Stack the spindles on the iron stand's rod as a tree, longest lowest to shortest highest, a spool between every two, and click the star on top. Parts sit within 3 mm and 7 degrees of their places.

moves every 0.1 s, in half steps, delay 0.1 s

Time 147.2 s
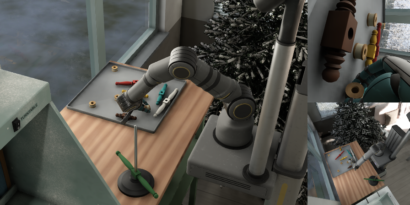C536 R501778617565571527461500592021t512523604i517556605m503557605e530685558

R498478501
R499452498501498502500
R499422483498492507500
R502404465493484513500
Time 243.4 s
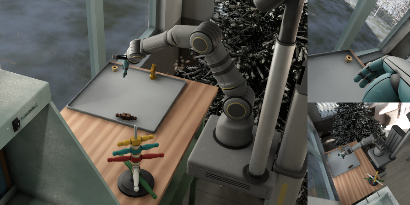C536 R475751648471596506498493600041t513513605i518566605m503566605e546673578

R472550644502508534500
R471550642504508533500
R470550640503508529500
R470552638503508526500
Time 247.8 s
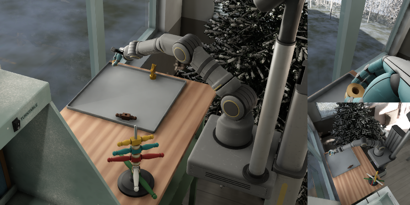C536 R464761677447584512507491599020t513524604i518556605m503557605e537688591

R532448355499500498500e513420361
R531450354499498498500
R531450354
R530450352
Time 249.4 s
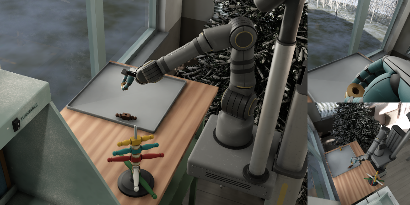C536 R481730586447585509504491600020t513524604i518556605m504557605e577660566

R525446353500496500500
R527446352
R527446352
R527448352499498498500
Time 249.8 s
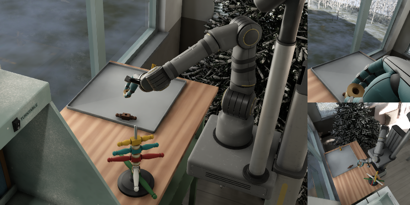C536 R485722564447584509502491600020t513524604i518556605m504557605e578660565

R528450354
R528450354500498497500
R527452355500496497500
R526466358
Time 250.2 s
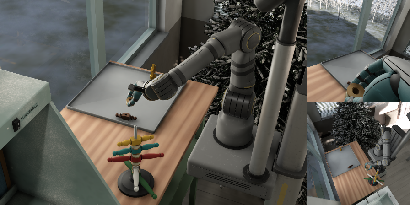C536 R489714541447585508502491600020t513524604i518556605m504557605e575661556

R524482367
R520498391t501522491i500485495m500492497
R514508419t501517495i500489497m500494498e496514441
R511510453
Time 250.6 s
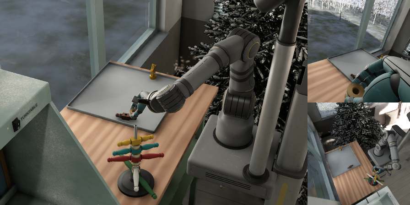C536 R492711521448585508501491600020t513524604i518556605m503557605e573663545

hold
R502502493t501518494
hold
hold
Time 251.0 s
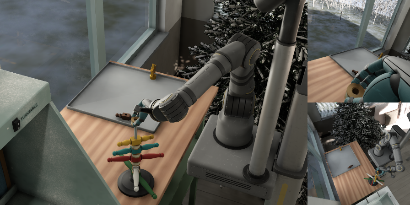C536 R493712516448585508500491600020t512524604i518556605m503557605e573663543

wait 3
R499498506
R498498507
hold
hold
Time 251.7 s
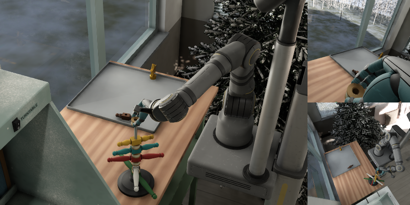C536 R493712517448585508500491600020t512524604i518556605m503558605e573663543

hold
hold
R500506503493500495500
R500512503491500492500t503517494
R500522503492500491500
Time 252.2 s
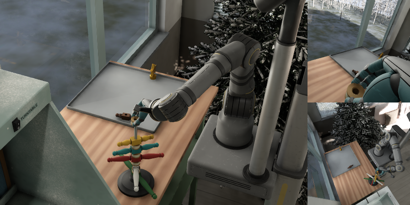C536 R493713517449586506500493600020t512524604i518556605m503558605e573663543

R501530504495500494500
R501548504
R500562503
R500566503
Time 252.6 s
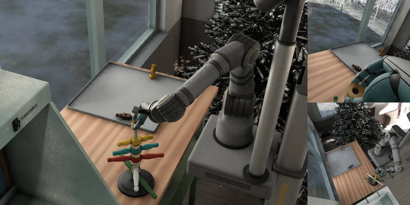C536 R493718517452587504500495600020t513524604i518556605m503557605e573664542

R500560503t501513496i499491497m500496498
R500540503t500505499i500497499m500498499
Rt500499500i500501500m500501500
Rt500499500i500501500
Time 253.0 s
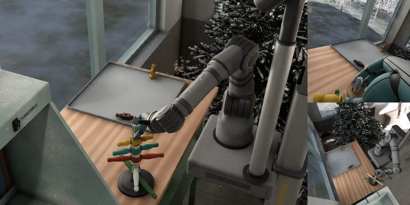C536 R493727517452587504500495600022t513523604i518557605m503558604e572664540

Rt500499500i500502500m500502500
Rt500498500i500502500m500503500
Rt500497500i500503500m500504500
Rm500502500
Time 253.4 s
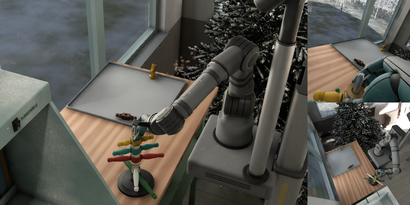C536 R493728517452587504500495600026t513521604i518559605m503560605e572664540

Rt500497500
hold
hold
Ri499501500
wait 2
R515484503t500494500i500506500m500506500
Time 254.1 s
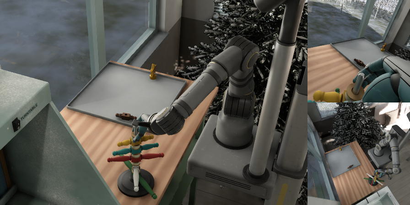C536 R493727517452587504500495600032t513517604i518562605m503562605e572664540

R530468509t500493500
R548458533498502501500
R554462567497504503500t500502500i500497500m500497500
R546484602496508501500t500509499i500495500m500498500
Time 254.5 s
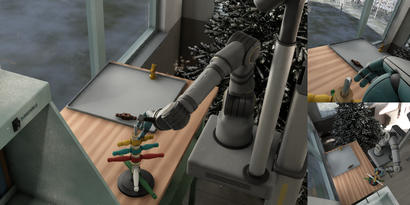C536 R499722520451587504501496600042t513512604i518566605m503567605e575662548

R531510630494510502500t500503500i500499500
R513534644494512502500t500504500i500498500m500499500
R502548648495512504500t501512498i500492499m500495500e519502600
R493558647495512504500t500501500i500499500m500500501
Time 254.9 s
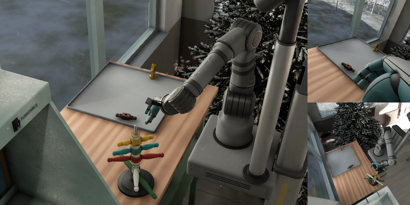C536 R503725541450586504506499600030t513520604i518562605m503564605e578660565

R487564642495512504500t499496500m500500501
R480570640495512504500m500501500
R472576636495512504500
R465580631495512504500
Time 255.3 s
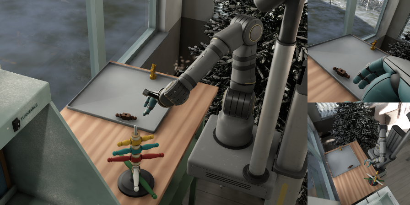C536 R500736562448585505512502599034t512516604i518563605m503563605e581661573

R460584628495510504500
R454586625494510505500
R452588622494510505500
R450588620494510505500
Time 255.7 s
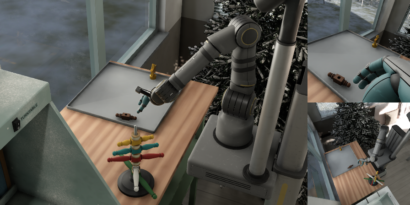C536 R493749581447585505518506598035t512516604i518563605m503563605e576660564

R448588617497510505500
R450588607498508504500e368560378
R452588593498508504500e364574405
R461580570
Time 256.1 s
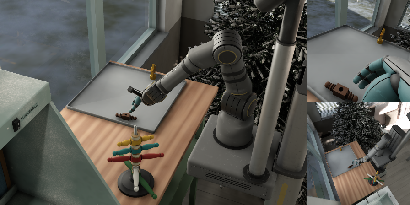C536 R486763598445584506523508597035t512516604i518563605m503563605e557667545

R469568548
R481546528
R490526513
hold
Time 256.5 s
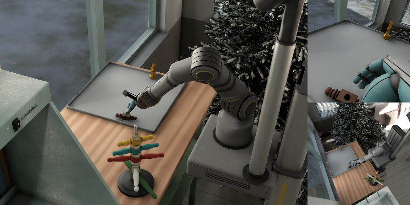C536 R482771604445583506524509597035t512516604i518563605m503563605e546675540

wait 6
R500498500
hold
hold
hold
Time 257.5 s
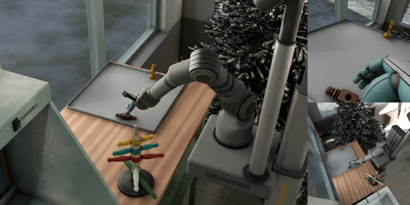C536 R482772604445583506524508597035t512516604i518563605m503563605e545676540

R495514504
R491528505500498500500t500502500i500498500m500498500
R489538506t501503500m500499500
R491538505t501513498i500493499m500496499
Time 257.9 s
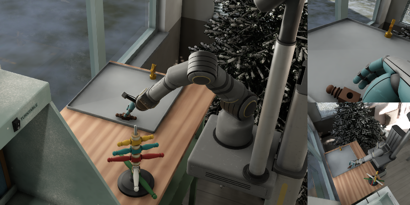C536 R481775604445583506523508597032t513517604i518561605m503562605e542679538

R495526504t500501500i500499500m500499500
R497514503t501509498i500493499m500496499
Rt500495502i500502501m500500501
R500502503t500498501i500500501m500499500
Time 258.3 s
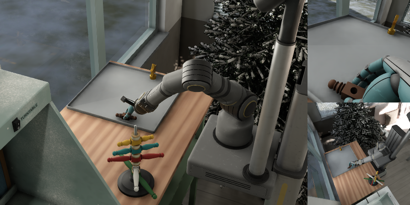C536 R480778604445583506523508597021t513524603i518557605m503559604e540682536

Rt499495501i500497501m500494501
Ri500495500m500490501
Rt500499500i500494499m500496500
Ri500494500m500495500
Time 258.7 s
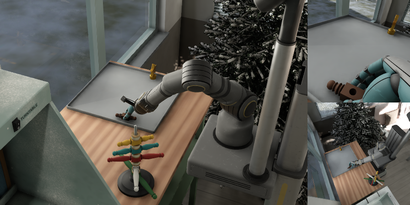C536 R480778605445583506523508597021t513519604i518554605m503552605e540682536

Rt501511498i500493498m500498499
Rt502522494i499488496m500494498
Rt502526492i499486494m500493497
Rt501519494i499489495m500494497
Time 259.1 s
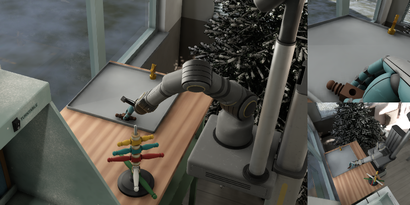C536 R480778604445583506523508597016t513523604i517551605m503551605e540682536

Rt502521493i500487494m501493497
Rt502519494i500488495m501494497
Rt501518494
Ri499489496
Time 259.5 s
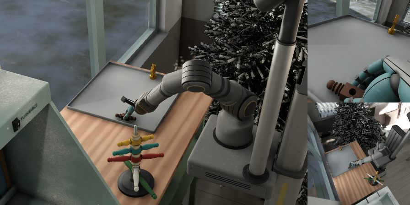C536 R480778604445583506523508597016t513523604i518551605m504551605e540683536

hold
hold
R498478501
R500454497
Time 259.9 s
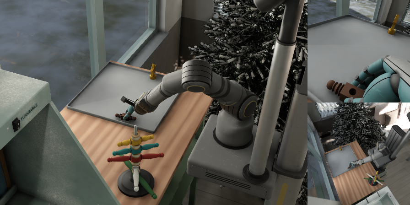C536 R480778604445583506523508597016t513523604i518551605m504552605e540682536

R503420485500496500500
R507398464500490500500e599412559
R513392433500480500500e622412561
R515396408499474498500t502521493i499487495m500493497
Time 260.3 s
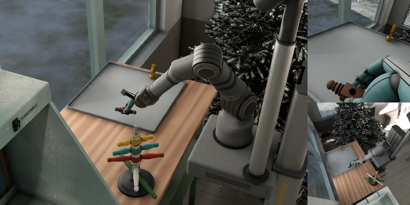C536 R481764600444583504519508598016t513523604i518551605m504552605e553669544

R520404391499470498500t503523491i499485493m500492496
R519408384499468498500t503526490i499483493m500491496
R521410383500466500500
R520408381500466500500
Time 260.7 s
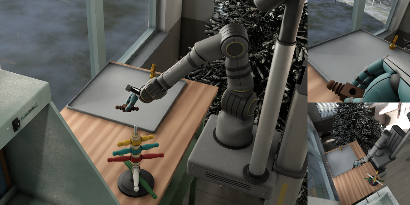C536 R484749582445583494503508600015t513523604i519551605m504551605e572661559

R520406378500466500500
R520406378500466500500
R520406378500466500500e535512572
R518406380500466500500
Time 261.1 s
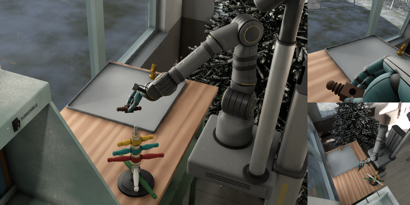C536 R487735562447583485484508598015t513523604i519550605m504551605e582661574

R518406380500466500500
R518406380500466500500
R520406378500466500500
R520410378500466500500
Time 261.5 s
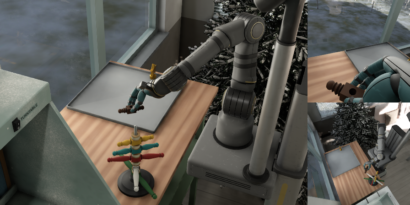C536 R490720543450583476467507594015t513523604i519550605m504551605e583662578

R519428377500468500500
R518448380500470500500
R517476397500476500500t503519493i498488495m500493497
R513496420500484500500t503518494i498489495m500494497
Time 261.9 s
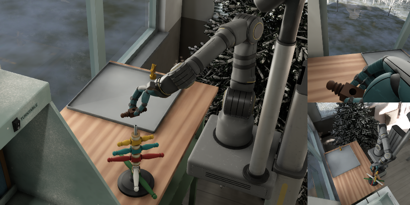C536 R493711524455584469453507588015t513523604i518551605m504551605e581661574

R508504452
Rt502518494
hold
hold
